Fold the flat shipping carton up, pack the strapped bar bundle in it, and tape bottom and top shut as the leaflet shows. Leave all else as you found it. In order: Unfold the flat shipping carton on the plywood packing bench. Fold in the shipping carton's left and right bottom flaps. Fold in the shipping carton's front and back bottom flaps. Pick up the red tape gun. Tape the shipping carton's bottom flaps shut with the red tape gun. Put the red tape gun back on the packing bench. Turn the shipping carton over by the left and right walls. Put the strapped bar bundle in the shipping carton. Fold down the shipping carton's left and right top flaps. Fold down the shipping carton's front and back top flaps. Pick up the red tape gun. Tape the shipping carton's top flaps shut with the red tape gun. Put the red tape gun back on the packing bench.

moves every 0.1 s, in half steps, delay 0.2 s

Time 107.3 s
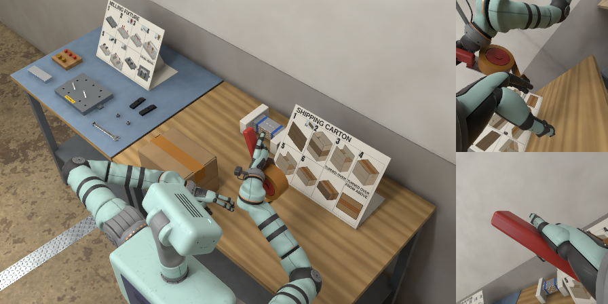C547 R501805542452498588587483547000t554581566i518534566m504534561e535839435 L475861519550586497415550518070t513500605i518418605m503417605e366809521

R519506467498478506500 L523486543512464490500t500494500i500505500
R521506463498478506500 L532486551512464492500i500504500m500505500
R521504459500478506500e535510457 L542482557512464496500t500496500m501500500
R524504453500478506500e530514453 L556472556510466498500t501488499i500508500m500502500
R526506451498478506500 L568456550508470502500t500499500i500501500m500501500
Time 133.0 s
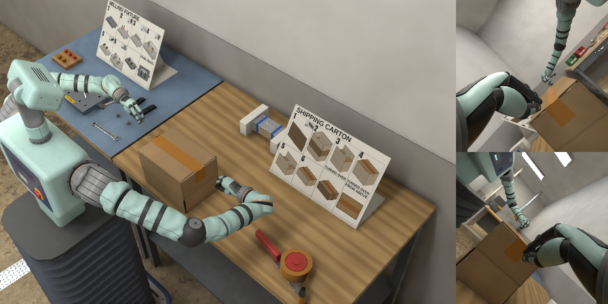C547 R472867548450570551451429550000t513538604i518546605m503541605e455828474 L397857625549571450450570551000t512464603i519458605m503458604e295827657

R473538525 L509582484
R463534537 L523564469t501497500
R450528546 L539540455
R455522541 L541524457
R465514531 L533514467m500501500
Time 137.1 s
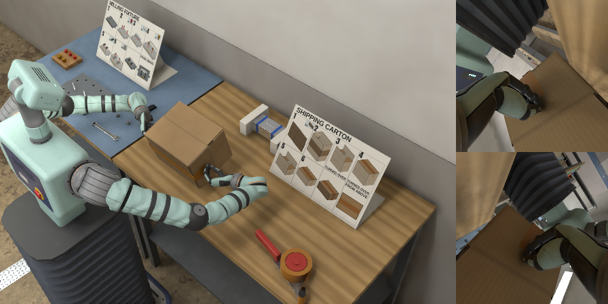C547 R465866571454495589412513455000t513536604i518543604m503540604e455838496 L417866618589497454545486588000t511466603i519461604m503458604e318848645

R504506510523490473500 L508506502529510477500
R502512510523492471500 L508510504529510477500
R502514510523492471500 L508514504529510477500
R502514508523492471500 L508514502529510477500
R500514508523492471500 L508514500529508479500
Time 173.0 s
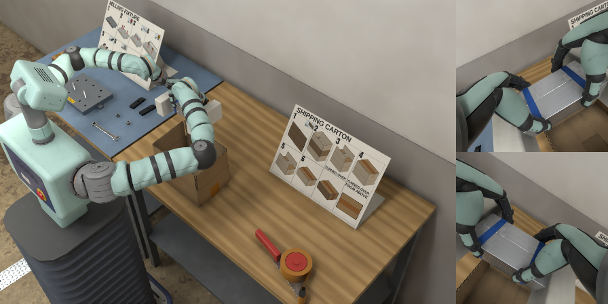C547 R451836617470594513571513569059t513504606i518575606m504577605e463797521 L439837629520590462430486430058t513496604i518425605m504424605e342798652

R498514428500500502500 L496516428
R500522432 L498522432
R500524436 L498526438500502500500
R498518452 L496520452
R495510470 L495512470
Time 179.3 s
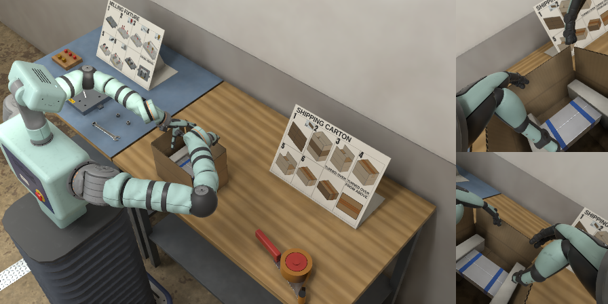C547 R462854584474594521565501576057t513505605i517574606m503575605e464803483 L441865606519594472420499440081t513521597i518402599m503402600e351813645

R527490477496466492500t500502499i500498499m500498499 L482464493508534498500t500493502i500506502m500503501
R527492479498466492500t501513497i500492498m500495498 L480468493508534500500t500499500i500500499m500499500
R527492483498466492500t500502500i500496500m500497500 L480472493508534500500i500498499m500499500
R525496483498466492500t500503500 L480480493508534498500
R525498485500466492500t500506499i500496499m500498500 L478484495508534498500
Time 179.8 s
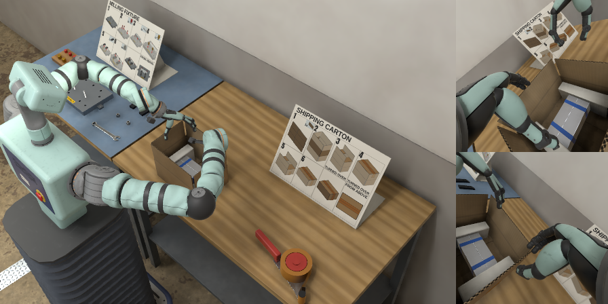C547 R471851577476596510538499593033t513517604i517562605m504563605e463800478 L437855605512596475405504469081t512516599i518407601m503404601e347805649

R522500487500466492500t500500501i501500500m500499500 L478486495508534498500
R520502487500464492500i500501500 L478490495508534500500
R518504487500464492500i500502501 L478494495508534500500
R518506489500466492500t500498500 L478498497508532498500
R516508491500466492500 L478502497508532498500
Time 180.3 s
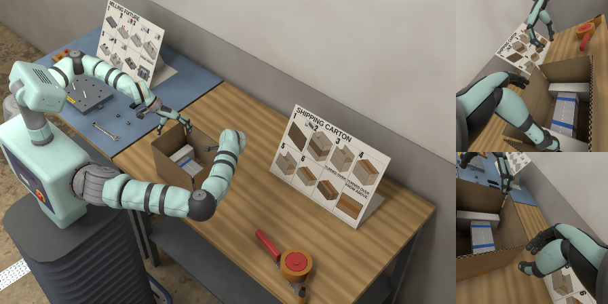C547 R478851573480598503505498600024t513522604i518558605m504559605e463803480 L432851603506598480400506502081t513518599i518403599m503402601e343801651

R514510490500466492500 L478504497508534500500
R512510492502466492500 L478508499508534500500
R510512494502468492500 L480510499508534498500
R508512496502468490500 L480512499510534498500
R504512498502466490500 L480514501510534498500
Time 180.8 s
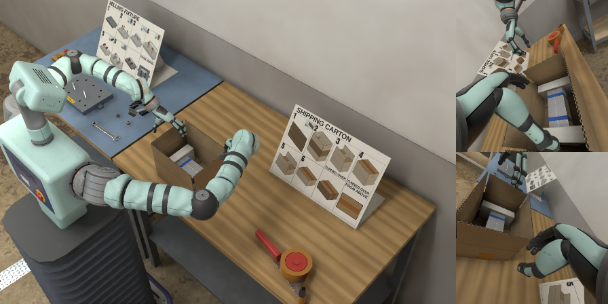C547 R484855570487599499472497596026t513520605i518559605m504559605e464808485 L426853603501599487406506533081t513518599i518403599m503402601e340802653

R500512500502466492500 L482516503508534498500
R498514502502466492500 L484516503508534500500
R492514504502468490500 L486518504510534500500
R490512506502470490500 L488516506508530498500
R492506504502480494500 L490510502504518498500
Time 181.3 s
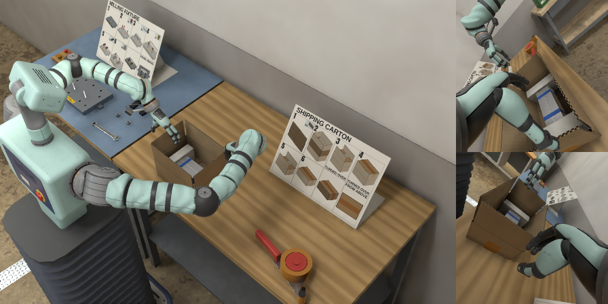C547 R486859570495600499443498582027t513520604i518559605m504559605e465813491 L422857604500600495422503562081t513518599i518403599m503402601e339807653

L494502500502506500500
hold
hold
hold
R498496500
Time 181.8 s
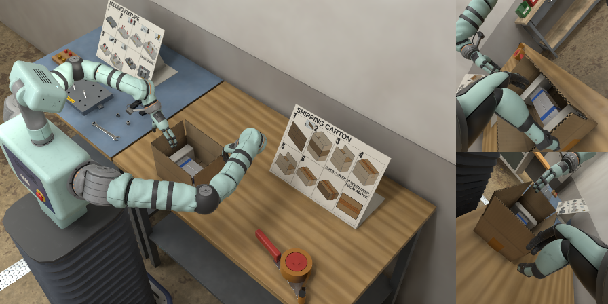C547 R485861570500600500431500573027t513520604i518559605m504559605e465814494 L421860604500600499432501573081t513518599i518403599m503402601e340809652

L498498502
L498498504
hold
hold
hold
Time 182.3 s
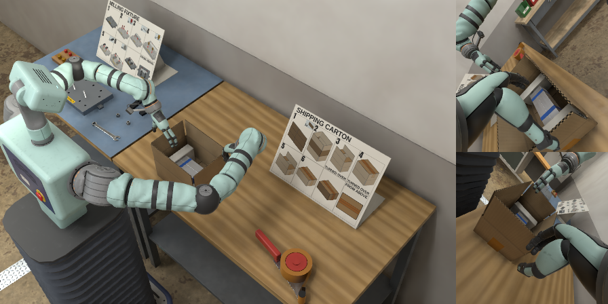C547 R485861570499600500431500573027t513520604i518559605m504559605e465814494 L421860605500600500432500573081t513518599i518403599m503402601e340809652

R473530521e498512514 L496524500
R453560540 L498550500
R455552543 L498550502
R465532535 L500534498
R467518531 L510512486
R465512531 L523498471
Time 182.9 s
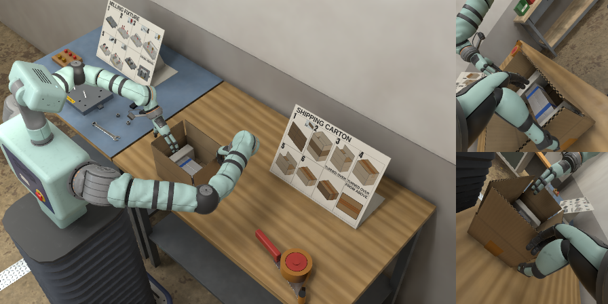C547 R478871577499600500431500573026t513520604i518559605m504558605e464819498 L421869605500600499432500573081t513518599i518403599m503402601e340814651

R465514531m500501501 L531498463e543496477
R469520529m500503501 L533504461
R471528525m500506502 L531514463
R477532519m500508502 L527522465
R484532513 L523530469
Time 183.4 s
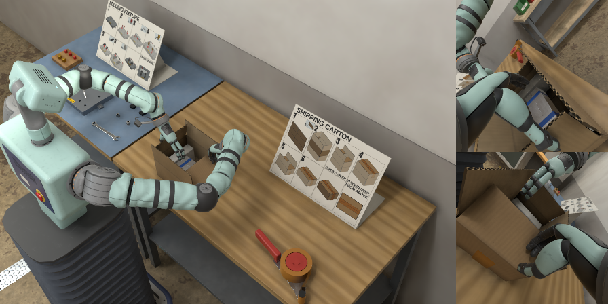C547 R470876585499600500431499573024t513520604i518558605m504554604e463823503 L428871598500600500432500573081t512520598i518403599m503402601e348816646

R490526508i500505501m499506501 L519536475t501498501
Rm499506501 L513538482t502498501
R498504500i500506501 L508536488
L502534494t503497501
R496496500 L498528498
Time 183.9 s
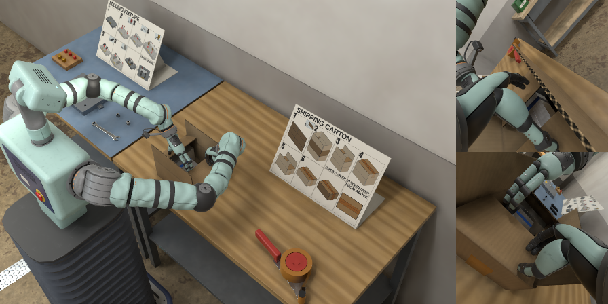C547 R467883589499600500431499573026t513520604i518557605m503559605e461827506 L434880591500600500432500573081t511520598i518403599m503402601e355821639

R494476504 L496516500
R492448510m500500501 Lt504497501
R487420520i500498500m501497500 Lt504498502
R485406530m501496499 Lt502497501i500501500
R492408548 Lt501494503i500503502m500503501
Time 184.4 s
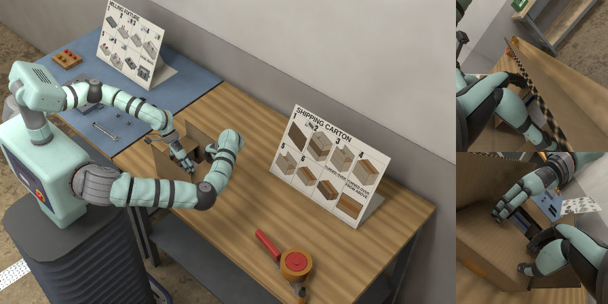C547 R466878590500600500431500573030t513520604i518561606m503563606e462825506 L435885590501600499432501573081t512518598i518403599m504401600e356825637

R506422564 Lt501492503i500504502m500503501
R519456577
R529492577 Lm500503501
R522528557 Lt502495502i500501500
R507550530 Lt502497501i499500500
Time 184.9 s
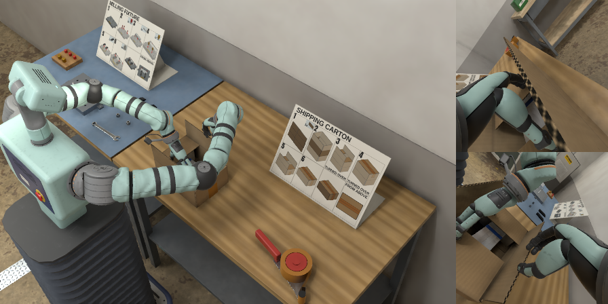C547 R467858604499600500431500573027t513520604i518559606m504559605e462815521 L435885590501600500432501573081t511517599i518406601m503402600e356825637

R486550498e496522500 Lt501498501i500499500m500502501
R471540473 Lt501499501
R465522465 Lt501500500i500499499
R463510465 Li500499499
R463512465 Li500498499
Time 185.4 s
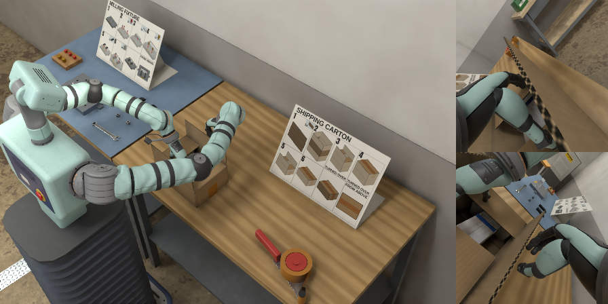C547 R467869610499600500431500573027t513519604i518559606m504559605e459819528 L435885590501600499432501573081t512517600i518405601m503401600e356825637

R465518467 Lt501500500
R475514477i501500500
Lm500501500
hold
hold
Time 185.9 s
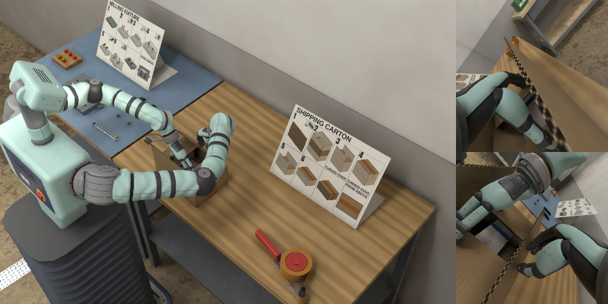C547 R460872603500600501432500573027t513519604i516559605m504559605e461822516 L435885590501600499432501573081t512518599i518403600m504402600e356825637

R484514487i502499499
R477526479 L494498500
R483520483 L494474500
Ri503500500 L494444502m500501501
Ri503500501 L488416502t501501500i500499500
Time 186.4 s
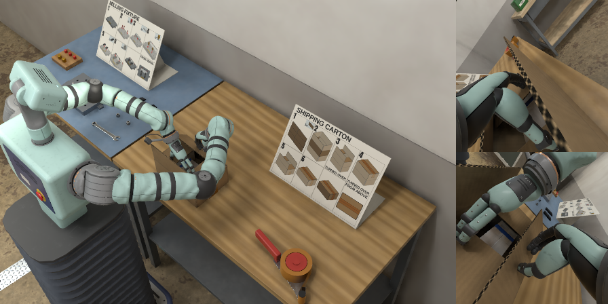C547 R458875601500600501432499573027t513520604i516559605m504559605e461823514 L435885590500600499432501573081t512518599i518403600m504402600e356825637

R496500496 L480402501
L462402491e483432529
L447412476
L433446462
L425488454
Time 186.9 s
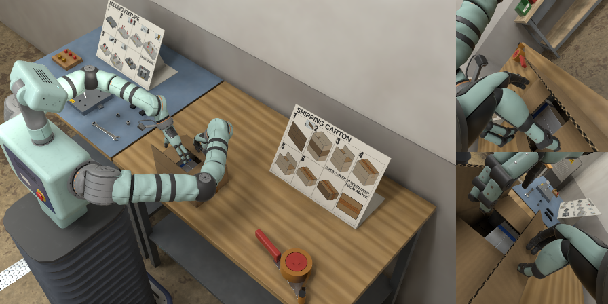C547 R457876600499600500432499573027t513520604i518559605m504559605e461824513 L431864589501600500432501573081t513519599i518402600m504403601e353811644

Ri501500501 L443526464
L469548483
L502546508
Ri501501500 L527536529
L535524535
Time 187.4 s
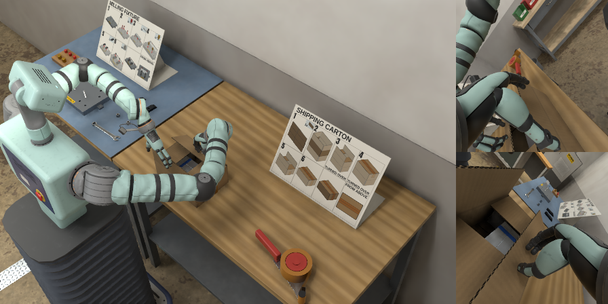C547 R457876600499600500432499573026t513520604i518558606m504559605e461824514 L417864581501600500432501573081t513519599i518402600m504403601e348808648

L533514535
L533516533
Ri500502500 L533524533m497500500
L531530531502498500500
R498504500 L527536527m495501501
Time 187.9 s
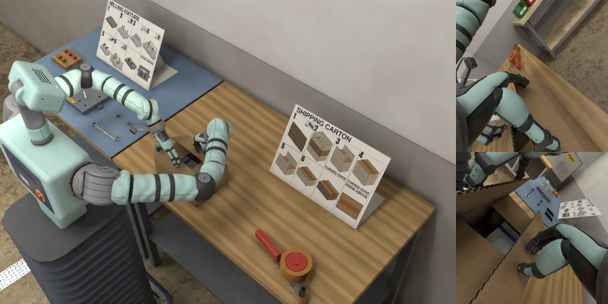C547 R457876600500600500432499573026t513520604i518558605m504559605e461824514 L425871589500600499433501574081t513519599i518402600m508402600e350814645

R494516494i500503501 L521538523m494501502
R488530488 L517538517m494502502
R488534488i500504501 L512532512m494502502
R490524492 L508522508m493502501
R492492494 L504492506m493503501
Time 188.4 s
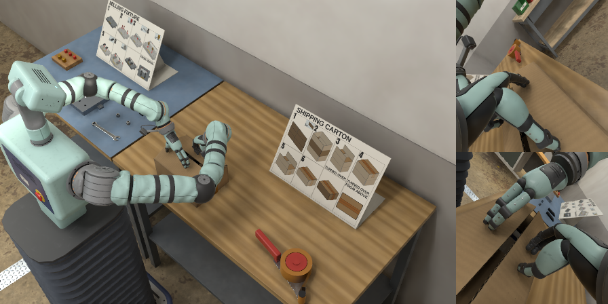C547 R455879598499600500432499573026t513520604i518558605m504559605e461826512 L432880595501600498433502574081t513519599i518402600m507401600e352822642

R496458498 L500456502
R498426500 L496424500m497504501
R498406500 L496404500
R496402498 L496400500m499502500
R498412498i500499500 L496410500m503499500e504440508
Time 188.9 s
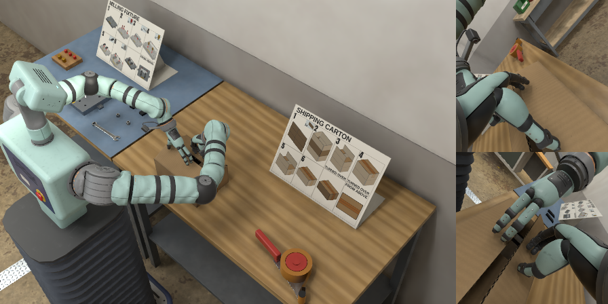C547 R454873598500600500432499573028t513520604i518560606m504559605e462822511 L434874597501600499432501574081t513519599i518402600m500403601e352818643

R498444500i500498500 L496444500m504498500
L496480498
hold
Lm501500499
hold
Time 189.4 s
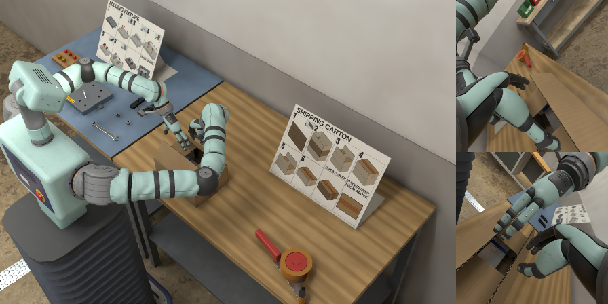C547 R454855597500600500431500573027t513520604i518559606m504559605e464813510 L433856597500600500432500573081t513519599i518402600m502403601e352806645

hold
R494496496 L496496498
hold
R496496498
hold
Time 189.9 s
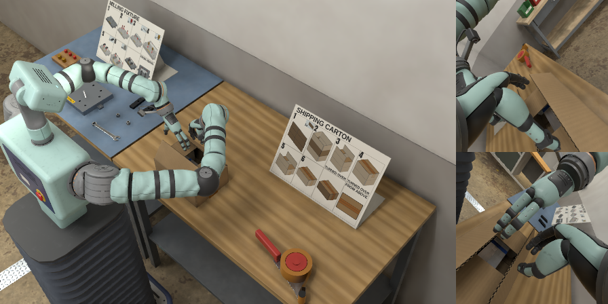C547 R454855597499600500431500573027t513520604i518559606m504559605e465813510 L433856597500600500432500573081t513519599i518402600m503403601e352806645

hold
B500499500
B499494500
B499487500
B498480500
B498473500
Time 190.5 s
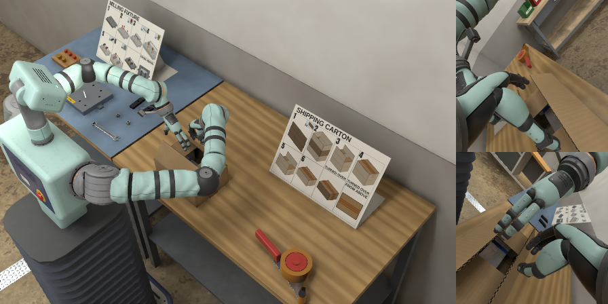C547 R455855596500600500431500573027t513520604i518559606m504559605e465813509 L434856596500600499432501573081t513519599i518402600m503403601e353806644

B497466500
B496460500
B496454500
B496449500
B495444500
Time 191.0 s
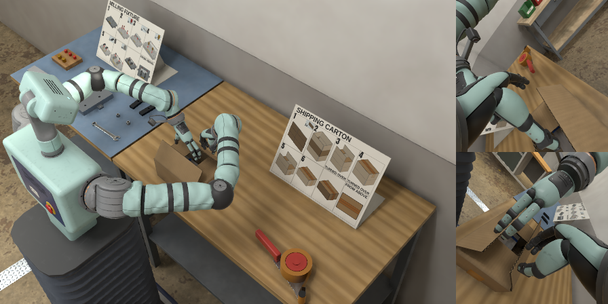C547 R467855582500600500431500573027t513520604i518559606m504559605e476813496 L446856582500600500432501573081t513519599i518402600m503403601e364806631

R500498496 B495440499
B494437499
B494434500
B494431500
B494430500
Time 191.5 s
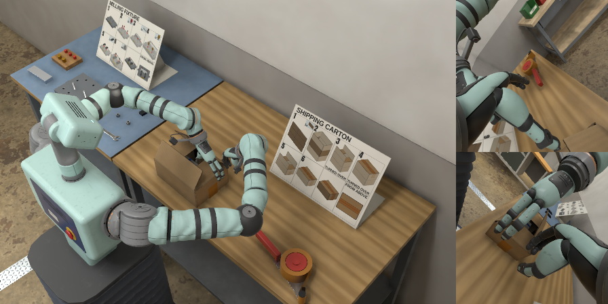C547 R488855557500600500432500573027t513520604i518559606m504559605e496813472 L467856556500600500432500573081t513519599i518402600m503403601e384806607

B494430500
B494430499
B494431499
B494432500
B494434500
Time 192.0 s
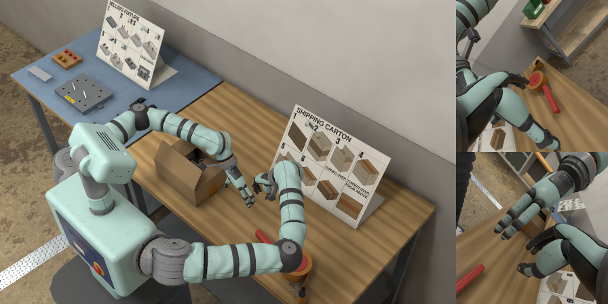C547 R513855526499600500432500573027t513520604i518559606m504559605e521813442 L492856526500600500432500574081t513519599i518402600m503403601e409806578

B494438500
B495442500
B495446500
B496451500
B496457500
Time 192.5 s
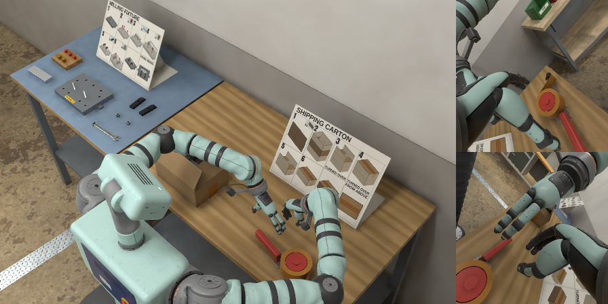C547 R535855499499600500432499573027t513520604i518559606m504559605e543813415 L514856499500600500432500574081t513519599i518402600m503403601e431806550

B497463499
B497469499
B498475500
B499482500
B499490500
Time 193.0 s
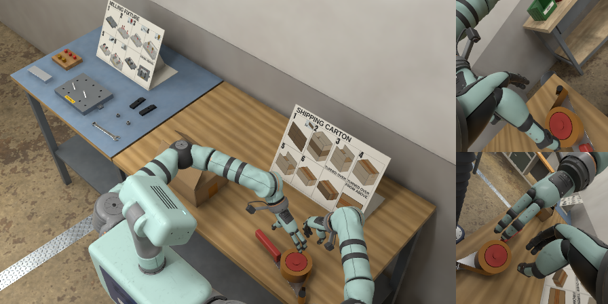C547 R549855483499600500432499573027t513520604i518559606m504559605e558813397 L528856483500600500432500574081t513519599i518402600m503403601e446806533

hold
hold
hold
hold
hold
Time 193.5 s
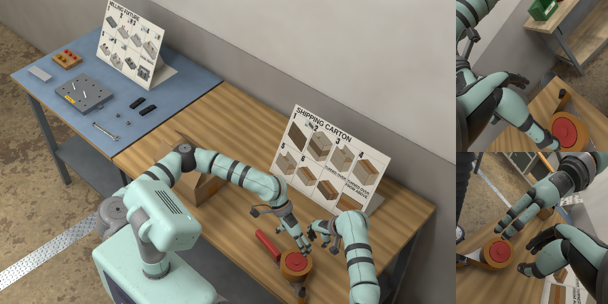C547 R551855481500600500432500573027t513520604i518559606m504559605e561813393 L530856481500600500432501574081t513519599i518402600m503403601e449806529

hold
Li500501500
Lt500498501i500503502m500501501
R494496502 Lt500495503i500506503m500504503
Lt500492504i500507504m500506504
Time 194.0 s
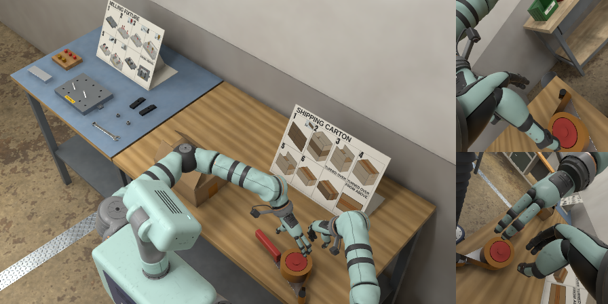C547 R551855480499600500432499573027t513520604i518559606m504559605e561813393 L530856480500600500432500574081t513519599i518403600m503403601e450806529

Li500506503m500507504
hold
hold
hold
R504494496498514506500t500499500i500501500m500501500 L490508514500488500500t500499501i500501501m500501500
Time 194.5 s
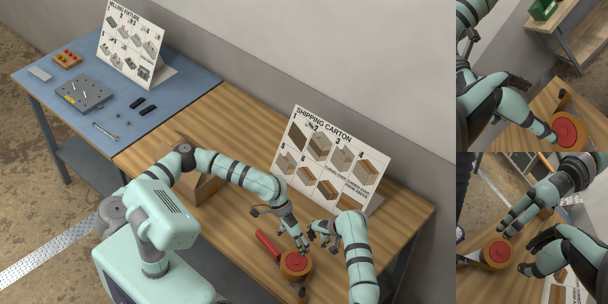C547 R551855481499600500432500573027t513520604i518559606m504559605e561813393 L530856480500600500432500574081t513511603i518410604m503410605e450806529

R510492494494528512500t500493500i500507500m500507500 L481518527500476498500t500494501i500507501m500506500
R510490494493534516500t500488500i500512500m500512500 L477520533500472498500t500488501i500512501m500512500
R508488494495534516500t500483500i500516500m500516500 L477518535500472498500t500487501i500514501m500512500
R508486494496534514500t500482500i500518500m500518500 L477518535500472500500i500512500m500512500
R506484494496534514500t500483500i500516500m500518500 L477518535500472500500t500493499i500512500m500512500
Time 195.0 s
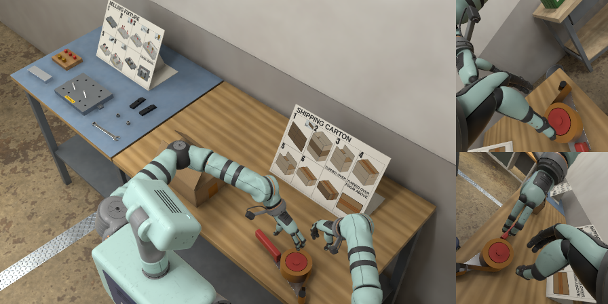C547 R553854479490599497448497585042t513512605i518567606m504567605e561812391 L527860486501600500421501561073t513504604i518420605m503418605e445806532

R504482494497534516500t500485499i500511499m500515500 L477518537502472500500t500496498i500505500m500511500
R502482496499534516500i500508498 L479518537502472500500t499492499i500505500m500505500
R502480496499534516500 L479518537500474500500t499496500i500503500m500504500
R498478496499534516500 L477518537500474498500t500495500
R496478496500534514500 L477518537500472498500t500498500
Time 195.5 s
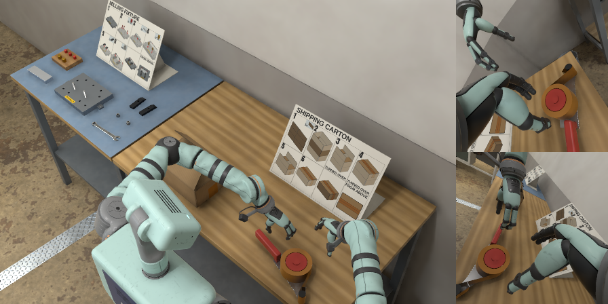C547 R555850478475597501479494598081t512491604i518587605m504589605e562810384 L522866496501600501407501538047t513492604i518432605m503433605e436806537

R496476496502534514500 L477516535500472500500t501490499i500506499m500504499
R496474498501534516500 L477518535500472500500t500499500i500501500m500501500
R494472498503534516500 L479518533500472500500t500499500i500499500m500499500
R492472498504534514500 L479518531500472500500m500498500
R492472498506534514500 L481518529500472500500
